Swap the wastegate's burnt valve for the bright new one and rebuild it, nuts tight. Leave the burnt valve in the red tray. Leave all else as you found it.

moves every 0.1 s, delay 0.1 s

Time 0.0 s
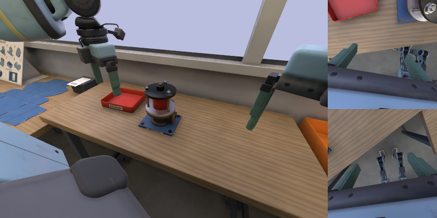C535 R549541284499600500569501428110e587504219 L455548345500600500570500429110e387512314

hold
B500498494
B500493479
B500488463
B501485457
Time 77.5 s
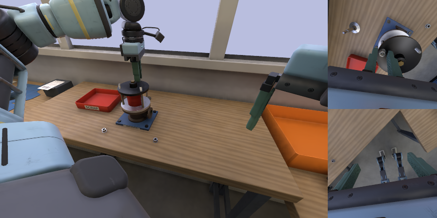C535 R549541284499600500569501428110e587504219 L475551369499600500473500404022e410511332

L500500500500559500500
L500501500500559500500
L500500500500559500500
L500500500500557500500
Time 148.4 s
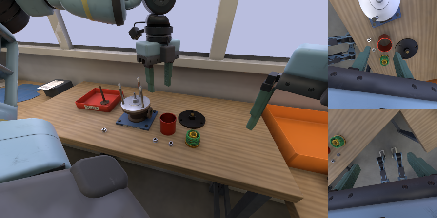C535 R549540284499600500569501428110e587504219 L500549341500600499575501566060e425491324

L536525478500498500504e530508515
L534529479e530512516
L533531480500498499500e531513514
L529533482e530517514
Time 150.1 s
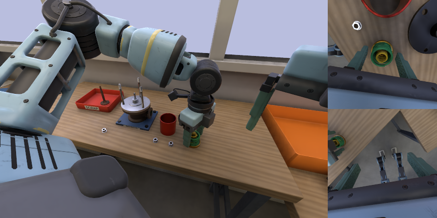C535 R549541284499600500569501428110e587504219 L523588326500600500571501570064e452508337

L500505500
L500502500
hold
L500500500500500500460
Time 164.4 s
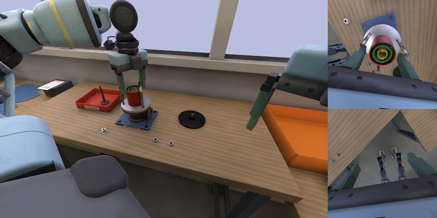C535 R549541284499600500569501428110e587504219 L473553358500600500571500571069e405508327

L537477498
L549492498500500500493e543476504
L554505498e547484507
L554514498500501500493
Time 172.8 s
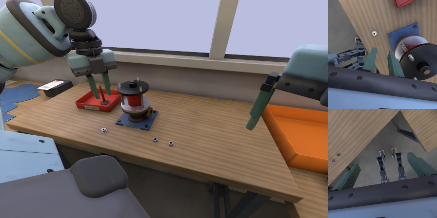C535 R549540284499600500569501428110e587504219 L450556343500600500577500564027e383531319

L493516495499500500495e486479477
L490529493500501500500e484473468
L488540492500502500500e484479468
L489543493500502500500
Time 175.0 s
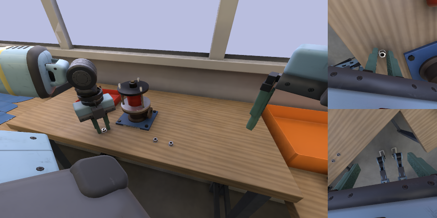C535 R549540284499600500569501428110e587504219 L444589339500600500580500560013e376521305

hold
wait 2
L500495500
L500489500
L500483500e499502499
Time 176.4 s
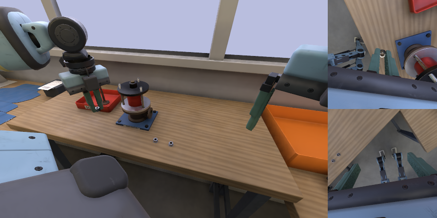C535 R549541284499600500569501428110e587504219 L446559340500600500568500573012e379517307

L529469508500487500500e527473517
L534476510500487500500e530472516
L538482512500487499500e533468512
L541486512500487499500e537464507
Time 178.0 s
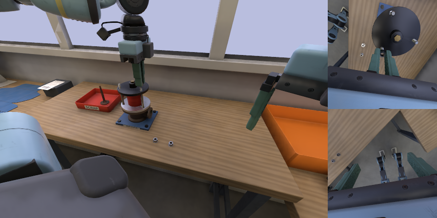C535 R549540284499600500569501428110e587504219 L480548350499600500523500597012e411491317

L500508500
L500507500
L500504500
hold
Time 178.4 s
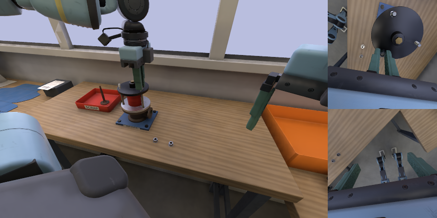C535 R549540284499600500569501428110e587504219 L479551350499600500524500597012e410491317

hold
L500500500500524500500
L500501500500549500500
L500501500499558500500
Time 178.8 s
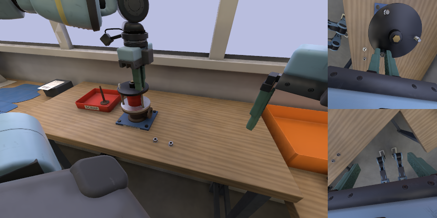C535 R549540284499600500569501428110e587504219 L480551350499600501557500582012e409495320

L500500500499559500500
L500500500499559500500
L499500499500559500500
L499500499500558500500
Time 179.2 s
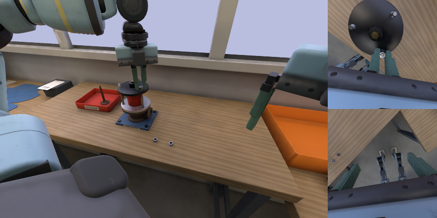C535 R549541284499600500569501428110e587504219 L480551350500600501600500507012e407502324

L499500499500558501500
L499500499500559501500
L499500499499559501500
L499500499499559501500
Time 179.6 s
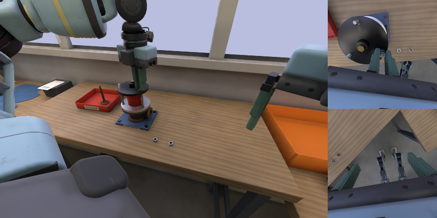C535 R549540284499600500569501428110e587504219 L480551350500600500568500426012e407507327

L499500499500559501500
L499500499500559501500
L499500500500559501500
L499500500500559501500
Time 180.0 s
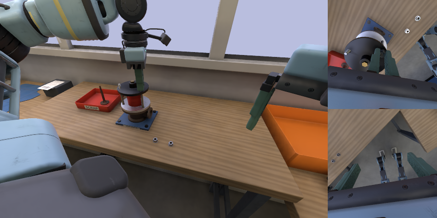C535 R549540284499600500569501428110e587504219 L480551350500600500484500401012e407510329

L499500500500558501500
L499500500500558501500
L499500500500559501500e501509505
L499500500500559501500
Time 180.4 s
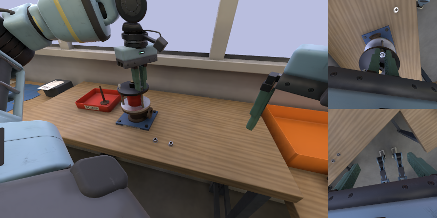C535 R549540284499600500569501428110e587504219 L480551350500600501413500451012e408513331

L499500500500559500500
L500500500500559500500
L500500500500559501500
L500500500499559501500
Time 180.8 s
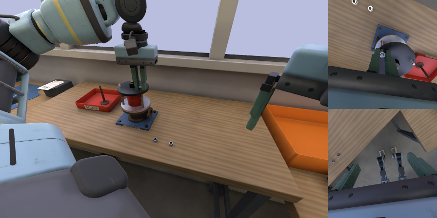C535 R549540284499600500569501428110e587504219 L480551350500600501407499537012e408515332

L500500500499556500500
L501500500500540500500
L501500500500523500510
L501500500500511500500
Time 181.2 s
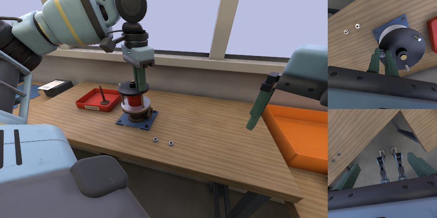C535 R549540284499600500569501428110e587504219 L480551350499600500446499584018e408516333

hold
hold
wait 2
L500500500500475500500
L500500500500450500500e499500500
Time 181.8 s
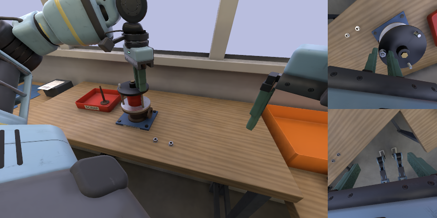C535 R549540284499600500569501428110e587504219 L480551350499600500444499583022e408516333

L500500500500442499500
L499501500500441500500
L499500500500441500500
L500499500501441500500
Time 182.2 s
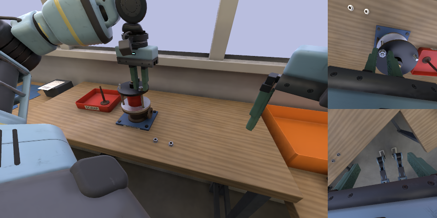C535 R549541284499600500569501428110e587504219 L480551350499600500400499510022e408515332

L500499500501441500500
L500500500500441500500
L500500500500441500500e500497498
L500500500500441500500
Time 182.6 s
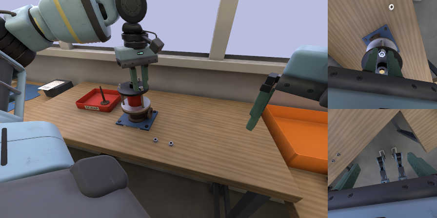C535 R549541284499600500569501428110e587504219 L480551350499600500431500428022e408512331

L500500500500441500500
L500500500501442500500
L500500500501442500500
L500500500500441499500
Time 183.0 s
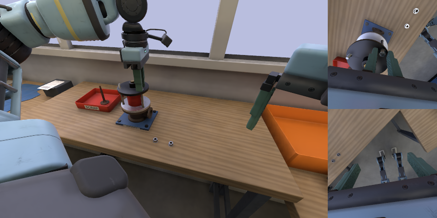C535 R549540284499600500569501428110e587504219 L480551350499600501512501401022e407509329

L500500500500441499500
L500500500500441500500e500493496
L500500500500441500500
L500500500500441500500
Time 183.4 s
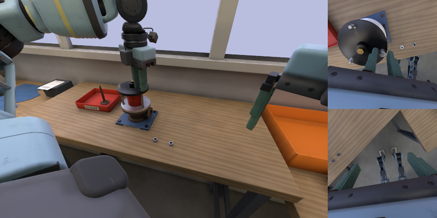C535 R549540284499600500569501428110e587504219 L480551350499600500586501448022e407505327

L500500500500442500500
L500499500501442500500
L500499500501441500500
L500500500501442499500
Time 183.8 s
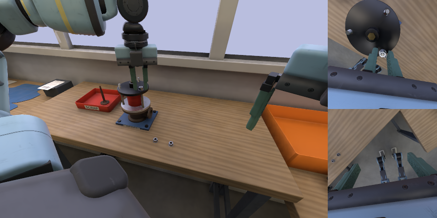C535 R549540284499600500569501428110e587504219 L480551350499600500594501534022e408499323

L500500500500447499500
L500500500500455500478e502490493
L500500500500473500500
L500500500500495500500
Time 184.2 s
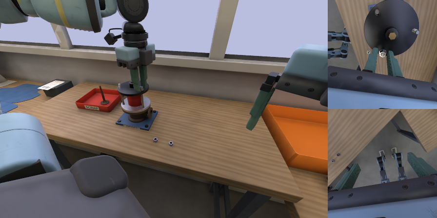C535 R549541284499600500569501428110e587504219 L480551350499600500546500589013e409494320

L499500500500524500500
L499500500500547500500
L499500500500557500500
L499500500500559501500
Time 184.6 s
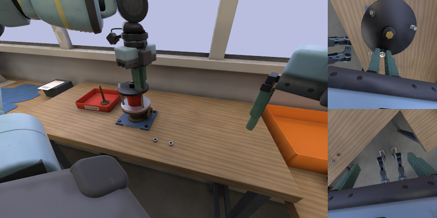C535 R549541284499600500569501428110e587504219 L480551350500600501580500560012e408499323

L499500500500559501500
L499500500499559501500
L499500500499559501500
L499500500500558501500
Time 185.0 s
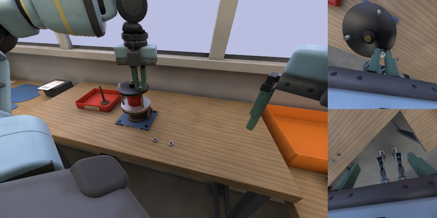C535 R549541284499600500569501428110e587504219 L480551350500600500597500474012e407505326

L499501500500558500500
L499501500499559501500
L499501500500559501500
L499501500500559500500
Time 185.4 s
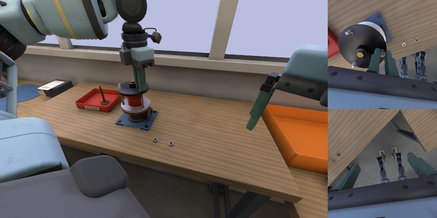C535 R549541284499600500569501428110e587504219 L480551350500600500540501408012e407509329

L499501500500559501500
L499501500500559501500
L499501500499559501500
L499501500499558501500e501509505
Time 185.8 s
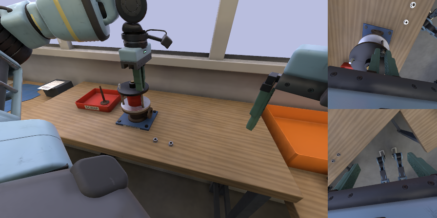C535 R549541284499600500569501428110e587504219 L480551350500600501453500412012e407512330

L499501500500558500500
L499501500500559500500
L499501500500559501500
L499501500500559501500
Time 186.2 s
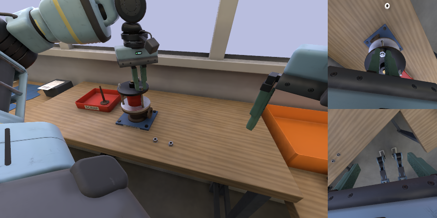C535 R549540284499600500569501428110e587504219 L480551350500600501402500481012e407515332

L499501500500559501500
L499501500499559501500
L500501500499559501500
L500501500500555500500e502507504
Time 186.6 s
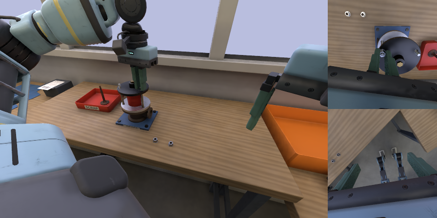C535 R549540284499600500569501428110e587504219 L480551350499600500424499565012e408516333

L500501500500535500500
L499501500500514500510
hold
hold
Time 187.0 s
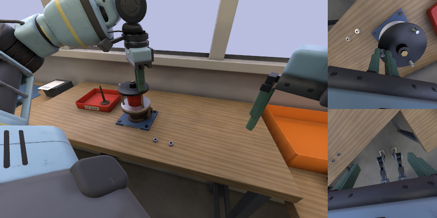C535 R549541284499600500569501428110e587504219 L480551350500600501459499591022e408518334

hold
hold
hold
L501500500500475500500
L501500500500450500500
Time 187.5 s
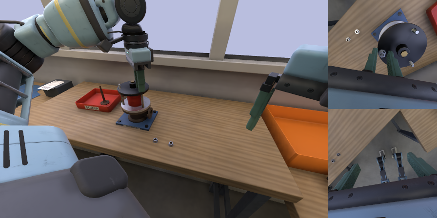C535 R549541284499600500569501428110e587504219 L480552350499600501446499584022e408517333

L500499500500442500500
L499500500500441500500
L500500500500441500500
L500500500501441500500e501497499
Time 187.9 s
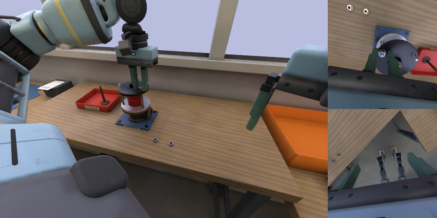C535 R549541284499600500569501428110e587504219 L480551350499600500401499510022e408515332

L500500500501441500500
L500500500500442500500
L500499500500442500500
L500500500500441500500
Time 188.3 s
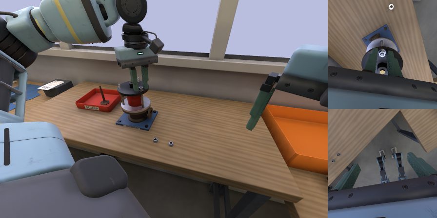C535 R549541284499600500569501428110e587504219 L480551350499600500430500429022e408513331

L500500500501441499500
L500500500501441500500e498496497
L500500500500441500500
L500500500500441500500
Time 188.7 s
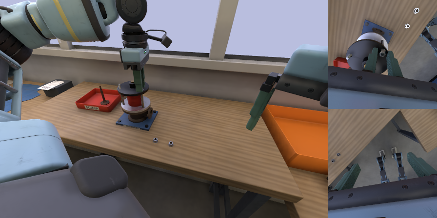C535 R549541284499600500569501428110e587504219 L480551350499600500512500401022e407510330

L500500500500441500500
L500500500500442499500
L500500500501442499500
L500500500501441500500
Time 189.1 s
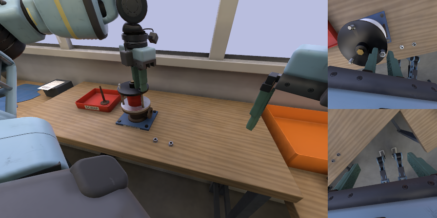C535 R549541284499600500569501428110e587504219 L480551350500600501585501447022e407506327

L500499500500441500500e502491495
L500499500500441499500
L500500500500441499500
L500500500500443500500
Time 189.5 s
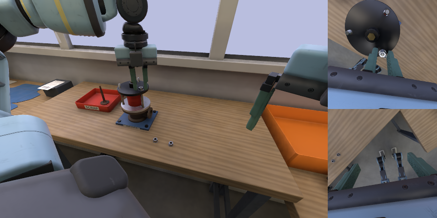C535 R549540284499600500569501428110e587504219 L480551350500600500594500534022e408501324

L500500500500449500500
L501500500500459500478
L500500500500477500500
L500500500501496500500
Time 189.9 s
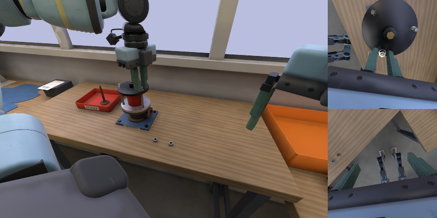C535 R549540284499600500569501428110e587504219 L480551350499600500558500581013e409496321

L500500500500523500500
L500500500500547500500
L500500500500558500500
L500500500500559500500
